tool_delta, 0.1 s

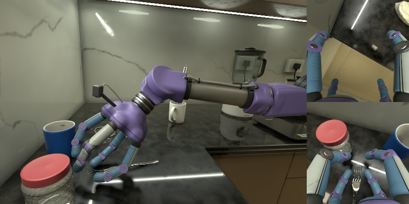R -144 252 321, -62 69 -36, 9 52 85, 60, tips 0 -39 179, 40 0 179, 0 40 179, -40 0 179. L -95 71 -148, 0 100 0, 8 0 100, 195, tips 0 110 179, 110 0 179, 0 -110 179, -110 0 179. Camera 1083, 1 27 96, 100 -5 0

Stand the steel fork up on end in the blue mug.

R499502508500500500494t500505500i495500500m500494500r506500500 L500500500
